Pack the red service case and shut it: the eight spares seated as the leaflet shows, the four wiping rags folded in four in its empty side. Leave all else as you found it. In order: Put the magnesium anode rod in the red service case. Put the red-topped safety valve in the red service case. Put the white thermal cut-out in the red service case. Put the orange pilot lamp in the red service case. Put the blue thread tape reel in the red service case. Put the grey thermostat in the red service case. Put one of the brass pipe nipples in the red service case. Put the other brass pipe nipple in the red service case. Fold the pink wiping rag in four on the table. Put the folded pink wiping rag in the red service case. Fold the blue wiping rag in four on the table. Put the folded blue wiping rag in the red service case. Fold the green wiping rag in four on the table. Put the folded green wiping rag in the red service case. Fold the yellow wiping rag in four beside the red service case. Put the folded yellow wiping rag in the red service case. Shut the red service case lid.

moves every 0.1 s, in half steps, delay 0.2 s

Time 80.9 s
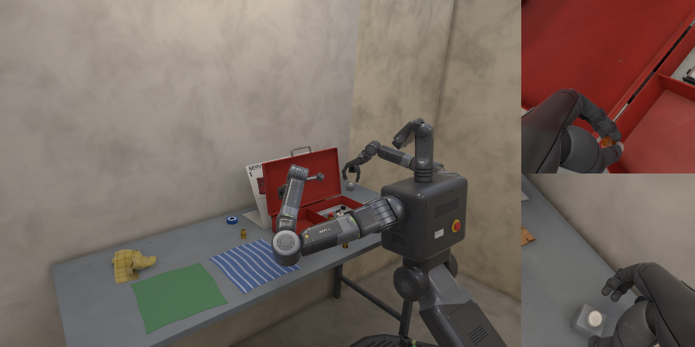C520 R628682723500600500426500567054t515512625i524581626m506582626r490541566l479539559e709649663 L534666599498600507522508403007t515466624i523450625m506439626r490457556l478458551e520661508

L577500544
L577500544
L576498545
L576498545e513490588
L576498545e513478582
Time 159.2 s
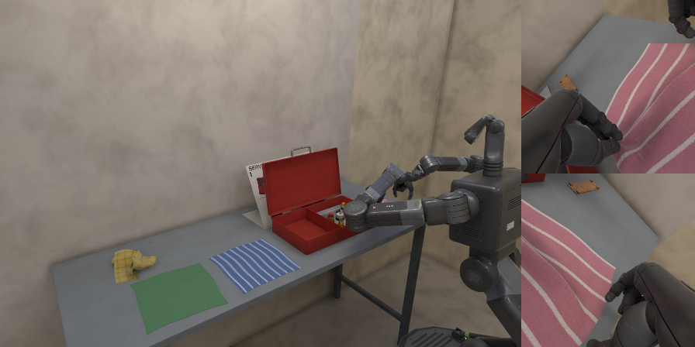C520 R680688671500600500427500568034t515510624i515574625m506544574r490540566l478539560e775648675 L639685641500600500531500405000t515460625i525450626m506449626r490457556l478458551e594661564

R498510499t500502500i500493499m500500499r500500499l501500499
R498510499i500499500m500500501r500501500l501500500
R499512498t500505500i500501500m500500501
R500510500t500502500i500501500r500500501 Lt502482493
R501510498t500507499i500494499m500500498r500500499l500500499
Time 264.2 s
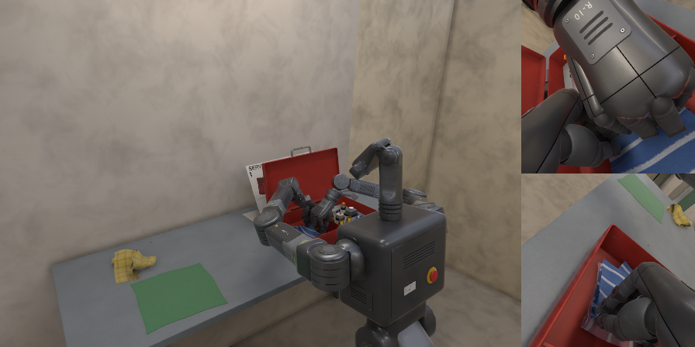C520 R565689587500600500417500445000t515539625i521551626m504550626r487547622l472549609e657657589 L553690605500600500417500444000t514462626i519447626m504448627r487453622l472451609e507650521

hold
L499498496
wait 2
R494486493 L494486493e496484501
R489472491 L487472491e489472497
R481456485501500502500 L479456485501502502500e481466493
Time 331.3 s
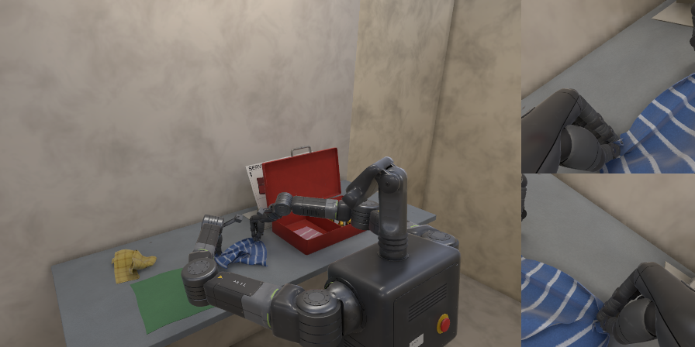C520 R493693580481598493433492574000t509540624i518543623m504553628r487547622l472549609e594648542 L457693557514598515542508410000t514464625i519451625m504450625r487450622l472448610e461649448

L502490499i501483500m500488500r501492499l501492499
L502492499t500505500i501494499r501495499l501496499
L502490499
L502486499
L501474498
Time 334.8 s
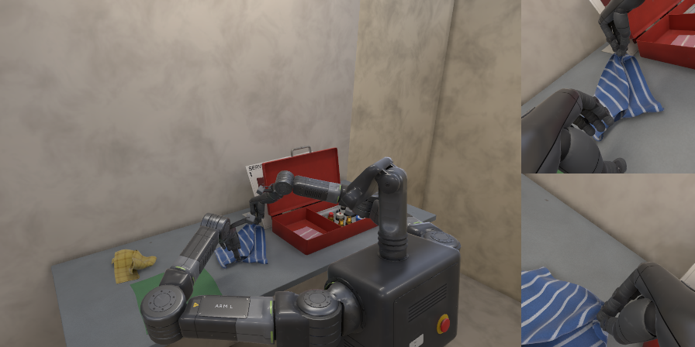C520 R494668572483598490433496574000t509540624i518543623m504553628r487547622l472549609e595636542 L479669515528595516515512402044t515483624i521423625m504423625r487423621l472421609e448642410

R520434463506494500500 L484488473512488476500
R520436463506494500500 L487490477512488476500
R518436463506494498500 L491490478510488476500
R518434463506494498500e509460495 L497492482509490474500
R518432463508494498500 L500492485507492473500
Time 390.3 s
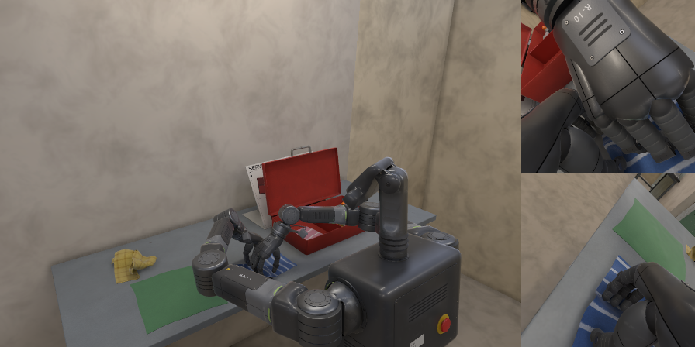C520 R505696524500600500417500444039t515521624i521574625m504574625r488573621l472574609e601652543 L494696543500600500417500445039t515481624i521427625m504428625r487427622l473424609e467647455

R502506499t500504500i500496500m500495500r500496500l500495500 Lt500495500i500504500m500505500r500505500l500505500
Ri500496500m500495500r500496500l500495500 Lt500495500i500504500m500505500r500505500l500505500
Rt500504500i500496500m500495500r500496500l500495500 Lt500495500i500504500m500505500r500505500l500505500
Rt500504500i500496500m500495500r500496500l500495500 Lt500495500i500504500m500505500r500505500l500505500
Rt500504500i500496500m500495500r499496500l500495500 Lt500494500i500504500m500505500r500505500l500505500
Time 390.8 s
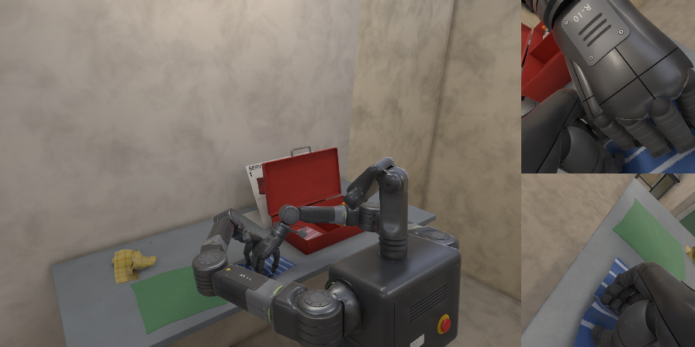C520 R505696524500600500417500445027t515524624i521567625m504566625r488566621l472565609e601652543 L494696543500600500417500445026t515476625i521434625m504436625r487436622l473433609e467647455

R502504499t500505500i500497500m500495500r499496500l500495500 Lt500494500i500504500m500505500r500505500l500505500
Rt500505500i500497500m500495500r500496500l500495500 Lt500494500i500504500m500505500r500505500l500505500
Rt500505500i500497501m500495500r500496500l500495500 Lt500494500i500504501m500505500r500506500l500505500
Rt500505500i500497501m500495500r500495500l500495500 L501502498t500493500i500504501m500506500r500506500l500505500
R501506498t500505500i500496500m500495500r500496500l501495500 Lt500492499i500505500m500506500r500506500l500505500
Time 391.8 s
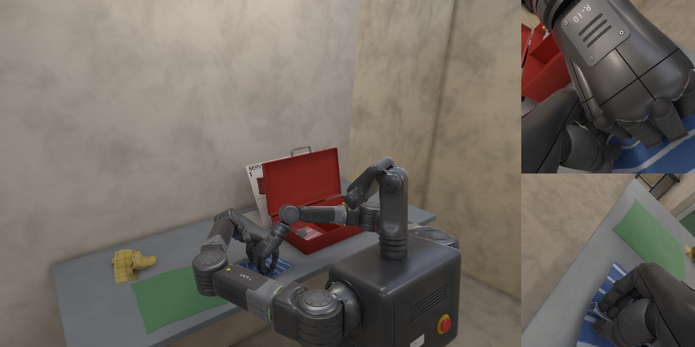C520 R505695524500600500417500445006t515533625i521555626m503553627r487553622l472550609e601651543 L494696543500600500417500445003t516465626i521446626m504448626r487452622l472449610e467647455

Ri500493499 Lt501478492i499511496m501506497
Rt501510497i500497498m501497498 Lt502473489i499514494m501508496
Rt502519494i500494497m500494497
Rt503527491i499491496m500492497
Rt503527490i499491495m501492496 Lt501474490
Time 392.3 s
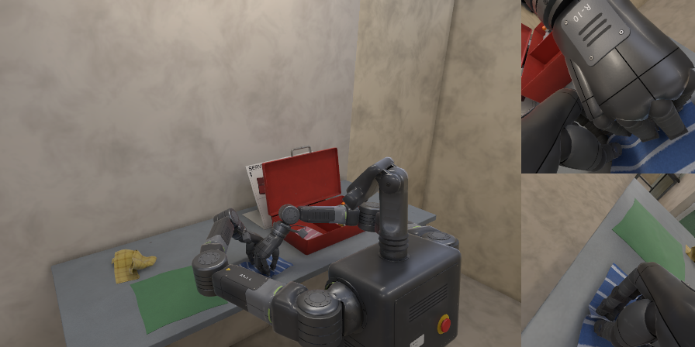C520 R505695524500600500417500444003t515532625i521549625m504551626r487548622l472549609e601651543 L494696543500600500417500445001t516464625i522446626m504449626r487453622l472451609e467647455

hold
Rt503527490m501491496
hold
hold
R502502499 L499498498
R502496499 L499494498
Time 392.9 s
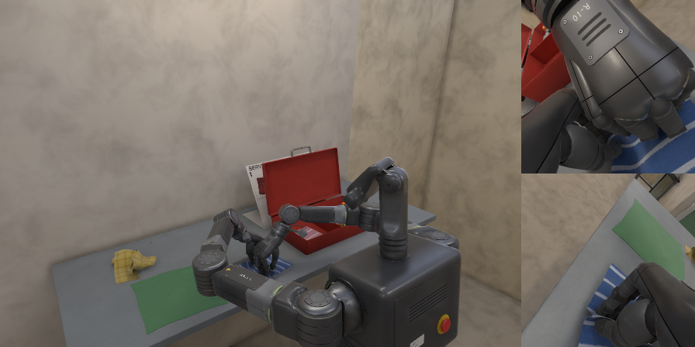C520 R505695524500600500417500444001t514533625i521549625m504550626r487548622l472549609e601651543 L494696543500600500417500445001t516463625i523446626m504449626r487453622l472451609e467647455

R502488499 L499484498
R503478497 L502474499
R503466497 L502462499
R503456497 L501456498
R501450498 L501450498
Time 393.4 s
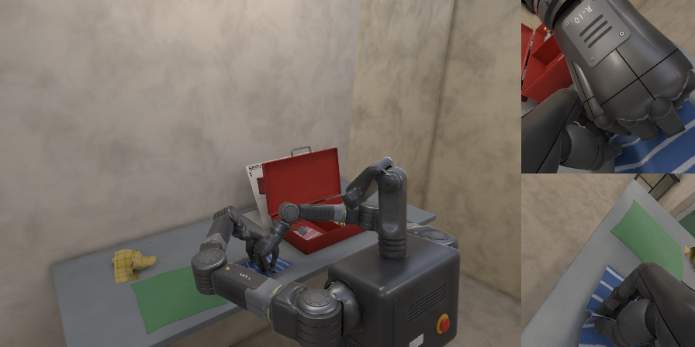C520 R505693524500600500417500444001t514534625i520548625m504550627r487548622l472549609e601650544 L494693543500600500417500445001t517463625i523446626m504449626r487453622l472451609e466646455

R501452498 L501452498
R499468498 L502468499
R502486499 L502486499
hold
hold
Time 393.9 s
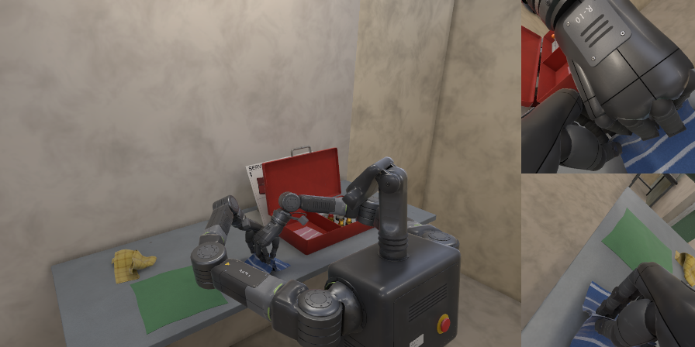C520 R506683524500600500417500445001t514534625i520548625m504550627r487548622l472549609e600646544 L494683543500600500417500445001t517463625i523446626m504449626r487453622l472451609e466641455

hold
R501484498 L501484498
R501470498 L501470498
R499454498e496472499 L501454498e504472505
R501448496 L503448495
R502444491 L504444491
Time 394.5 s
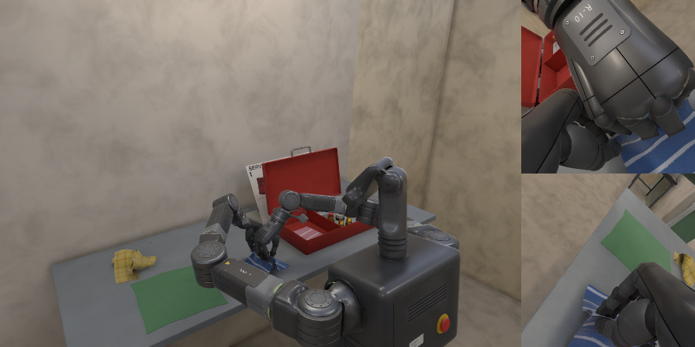C520 R506680524500600500417500444001t514534625i520548625m504550627r487548622l472549609e600644544 L494681543500600500417500445001t517463625i523446626m504449626r487453622l472451609e467640455

R504450484 L504450484
R505456476 L505456474
R506462465 L506462465
R507468454 L507470454
R509474452 L507474452
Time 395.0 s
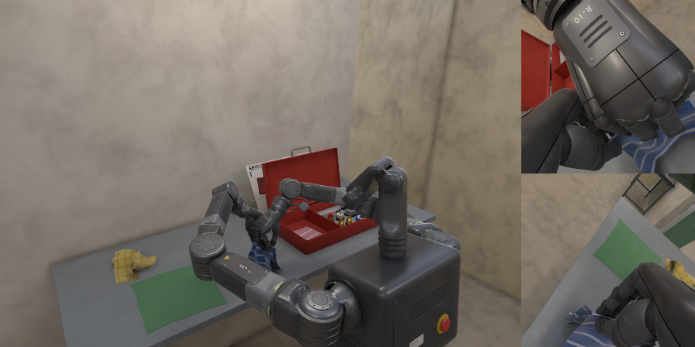C520 R506669522500600500417500445001t514534625i520548625m504550627r487548622l472549609e599638544 L494669540500600500417500445001t517463625i523446626m504449626r487453622l472451609e465634454

R509480458 L507480458
R506486469 L506486469e488488479
R506492484t503527490 L506492484498502501500e495492489
Re504494501
Ri499490495
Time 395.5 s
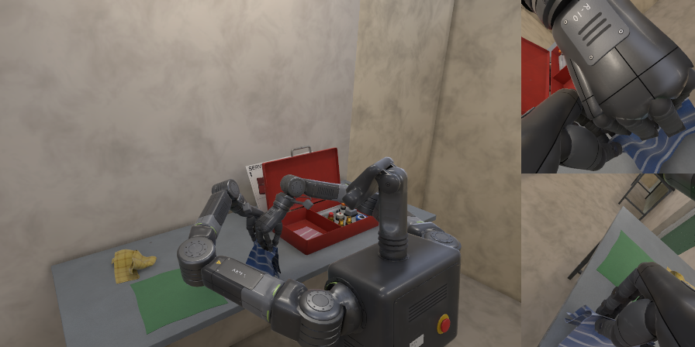C520 R507663512500600500417500444001t514534625i520548625m504550627r487548622l472549609e599634543 L495663530500600500417500445001t517463625i523446626m504449626r487453622l472451609e460632446

hold
hold
L501498498
hold
B502497500
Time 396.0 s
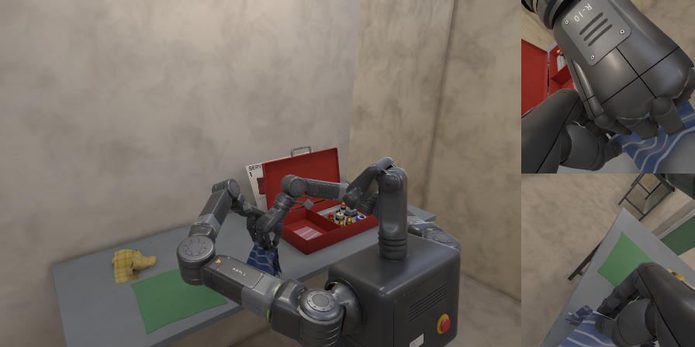C520 R508663511500600500417500444001t514535625i520550625m504551627r487548622l472549609e599633543 L496663530500600499416499445001t517463625i523446626m504449626r487453622l472451609e460631445

B509488500
B518476501
B527465501
R505502511498502501500 B533457501
B536452500
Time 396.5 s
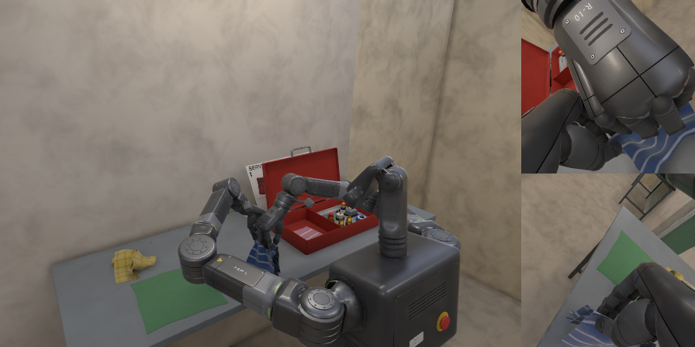C520 R508662513500600501417501444001t514535625i519550626m504551627r487548622l472549609e601633549 L496663532500600500416500445001t517463625i523446626m504449626r487453622l472451609e462631451

B538450501
B537451501
B534455501
B528464501
B521473501
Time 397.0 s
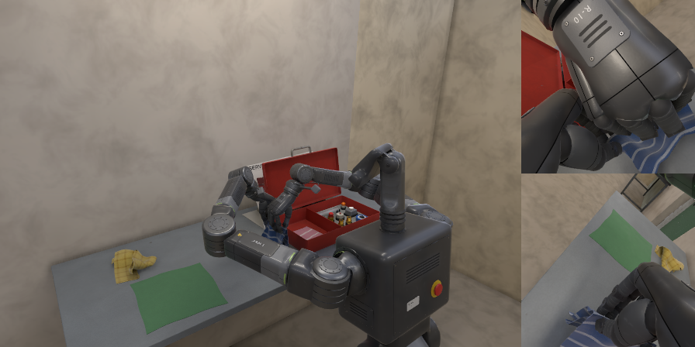C520 R518663542500600499417500445001t514535625i519550626m504551627r487548622l472549609e610633578 L506663561500600499416499445001t517463625i523446626m504449626r487453622l472451609e472631479

B512485501
R497496490
hold
hold
hold
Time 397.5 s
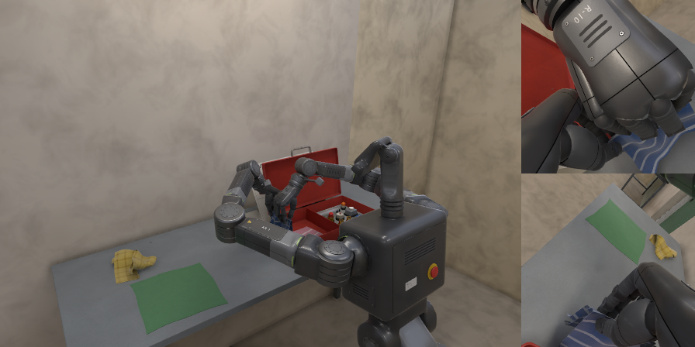C520 R524663560500600499417500444001t514535625i519551626m504551627r487548622l472549609e615633592 L512663579499600499417499445001t517463625i523446626m504449626r487453622l472451609e476631493

L504502505500500500500
hold
hold
hold
hold
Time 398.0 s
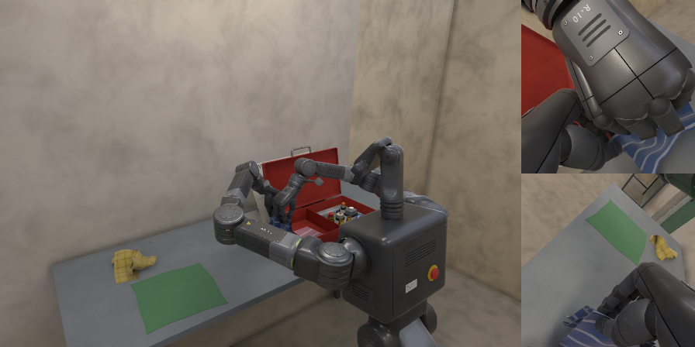C520 R523663559500600500417500444001t514535625i519551626m504551627r487548622l472549609e615633592 L511663578500600500417500445001t517463625i523446626m504449626r487453622l472451609e476631493

R502498499
hold
hold
hold
hold
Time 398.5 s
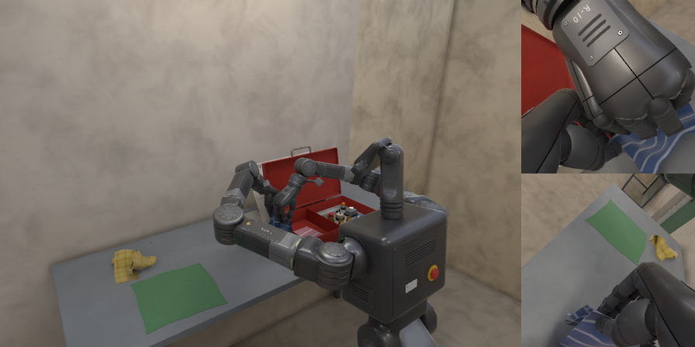C520 R523663559500600500417500444001t514535625i519551626m504551627r487548622l472549609e615633592 L511663577500600500417500445001t517463625i523446626m504449626r487453622l472451609e476631493

hold
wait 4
R510506505 L510506505
R520514511 L518514511
R530522518 L529522521
R536524523 L536524523
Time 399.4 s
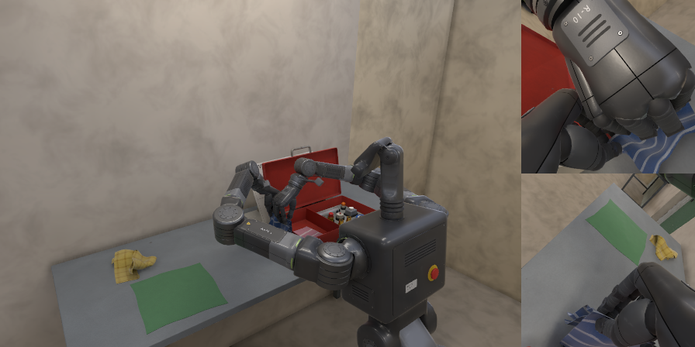C520 R524663559500600500417500444001t514535625i519551626m504551627r487548622l472549609e615634592 L512663578500600500417500445001t517463625i523446626m504449626r487453622l472451609e476631493

R539524526 L541526526
R541522526 L541524526
R541522526 L543520525502500499500
R543520525 L543520525
R543520525 L541520526e523504529
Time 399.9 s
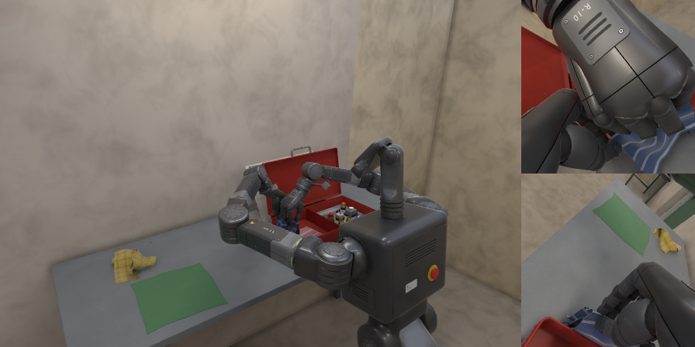C520 R531669565500600500417500444001t514535625i519551626m504551627r487548622l472549609e624638595 L519669583500600500417500445001t517463625i523446626m504449626r487453622l472451609e480634499

R543520525 L543520527
R543522525e542510502 L543520525
R543522525e544508502 L543522525
R541520526 L540520524
R538522524 L540522524
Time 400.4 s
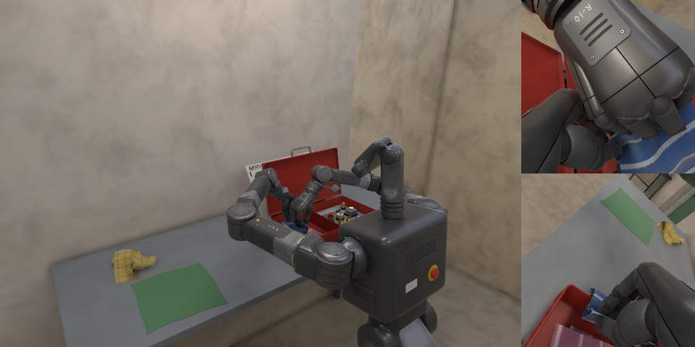C520 R542675572500600500417500444001t514535625i519550626m504551627r487548622l472549609e636643596 L530675591500600500417500445001t517463625i523446626m504449626r487453622l472451609e486636506

R538524524 L538526524
R538528522 L538528522
R538528522 L536528523
R538528522 L535528521
R536528523 L537528520e532510524
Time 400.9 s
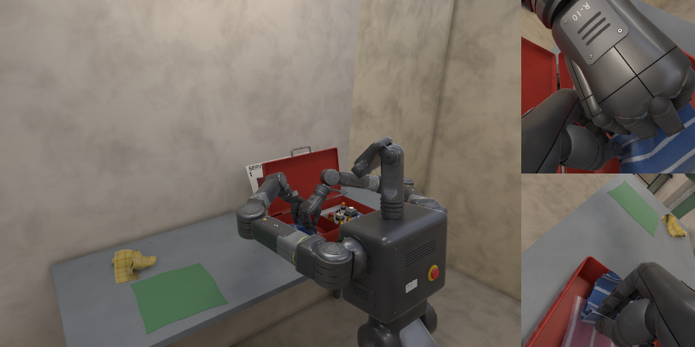C520 R552681579500600500417500445001t514535625i519550626m504551627r487548622l472549609e646646595 L540682597500600500417500445001t517463625i523446626m504449626r487453622l472451609e493639513

R535528521 L535526521
R528522517 L530518518
R522514512 L520514513
R510504505 L510506505
hold
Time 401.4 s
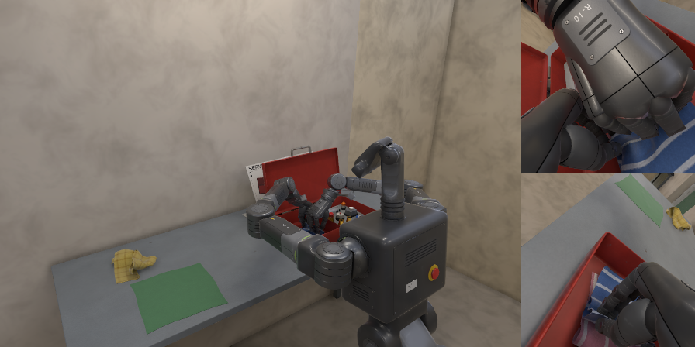C520 R561689584500600500417500444001t514535625i519550626m504551627r487548622l472549609e655649594 L549689603500600500417500445001t517463625i523446626m504449626r487453622l472451609e500642519

hold
hold
hold
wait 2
L499498496
hold
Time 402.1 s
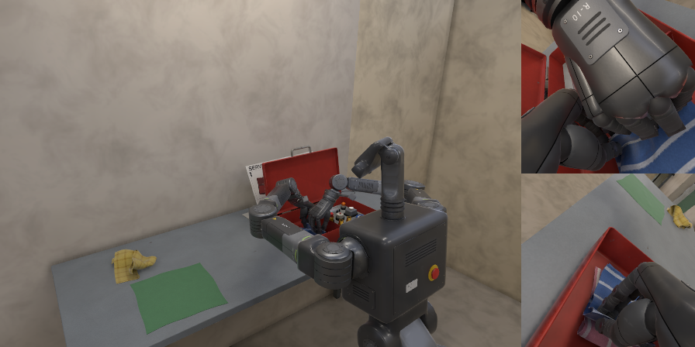C520 R562689585500600500417500444001t514535625i519550626m504551627r487548622l472549609e656650594 L550690604500600500417500445001t517463625i523446626m504449626r487453622l472451609e502642520

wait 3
Rt503524492i500490496m500492496r500501500l500501500 L499496496t501477491i497512495m501506497r500499500l500499500
Rt502513495i501501499m500501497r500507500l499507501 Lt500489495i498504497m500498498r500492500l500494500
Rt501499499i502511500m500512500r500512500l499513501 Lt499503499i499491500m500488500r499485500l499487501
R501496498t501492499i501510499m501514499r500514500l500515500 L499496498t499510499i500488500m500485500r500483500l500485500
Rt501488500i501514499m501513499r501508499l500510499 L502496499t499513500i500488500m500487500r500489500l499488500
R504496499t500492500i500508500m500507499r501508500l501506499 L504496499t499509501i500494500m500494500r501493500l501494499
R507496502m500502500r500505500l501505500 L507496502t500503500i500499499m500499500l501496500
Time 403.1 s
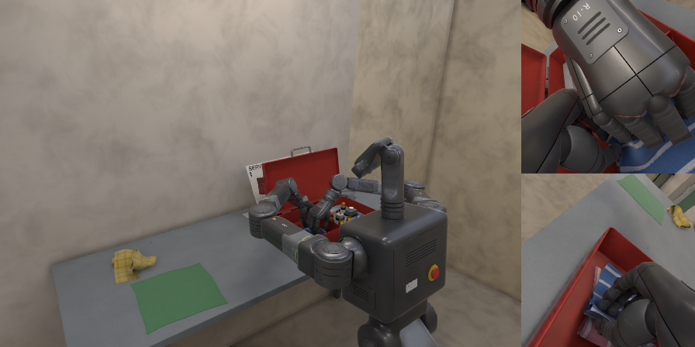C520 R562689585500600500417500444010t515535624i521559625m504560626r487559622l472561610e656650594 L550690604500600500417500445011t516465624i521439626m504439625r487440622l471439610e501642520

R510496505 L509496504i500501500
R512494507l500502500 L514494506
R512492507 L514490506
R510484505 L510484505
R507478502 L504480501
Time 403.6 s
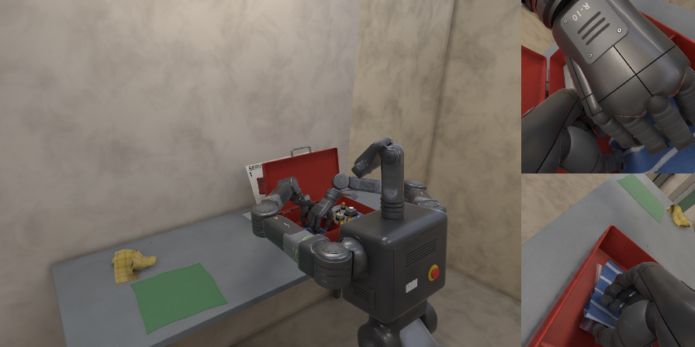C520 R565689587500600500417500445025t515527624i521567625m504566625r487567622l473569609e658650593 L553689605500600500417500445024t515473624i521434626m504433625r488433622l473432610e504642521

R501470498e499482502 L501470496
R494462493 L496460493
R486444489 L488442489
R479428485 L481430485e489460491
R474416481 L474416481e486452487
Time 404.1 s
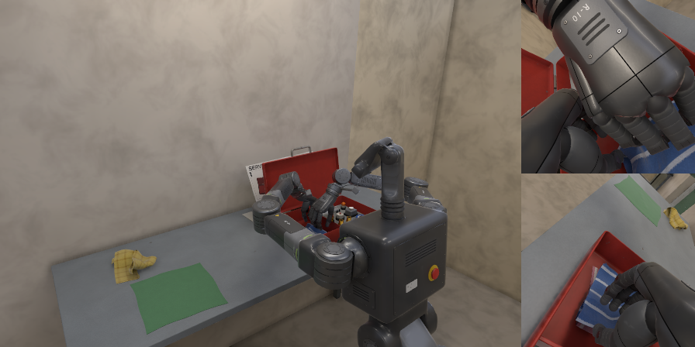C520 R565682587500600500417500444025t515527624i521567625m504566625r487567622l472569609e659647593 L553683606500600500417500445024t515473624i521434626m504433625r488433622l473432610e505640522

R470414475 L469414478e482454482
R470426475 L470424475
R474442481 L473442479
R483464486 L484466488
L494486493
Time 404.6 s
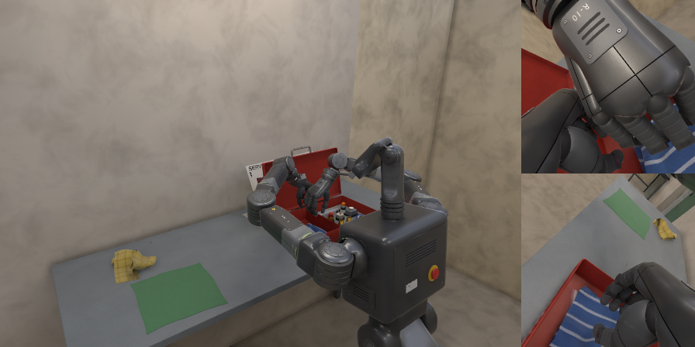C520 R559664583500600500417500444025t515527624i521567625m504566625r487567622l472569609e651639595 L546664601500600501417500445024t515473624i521434626m504433625r488433622l473432610e500629518

hold
hold
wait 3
R497498497
hold
hold
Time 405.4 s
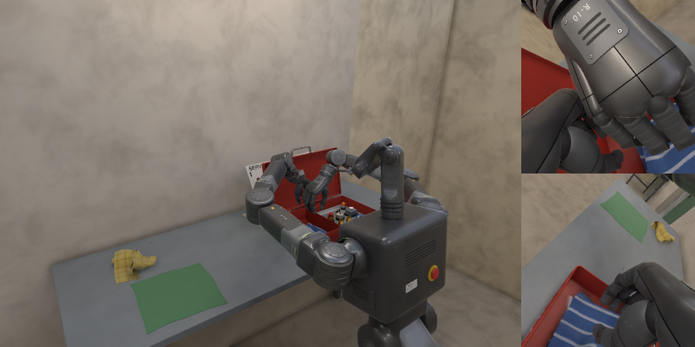C520 R557661582500600500417500444025t515527624i521567625m504566625r487567622l472569609e648637595 L545661600500600500417500445024t515473624i521434626m504433625r488433622l473432610e499628517

hold
B499502500
B498507500
B496516500
B494525499
B492533499
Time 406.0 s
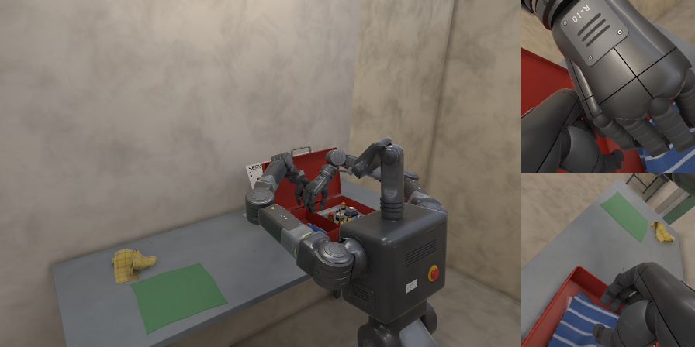C520 R557661582500600500417500444025t515527624i521567625m504566625r487567622l472569609e647637595 L545662600500600500417500445024t515473624i521434626m504433625r488433622l473432610e499628516

B490540499
B488547500
B486554500
B485558499
B484563499
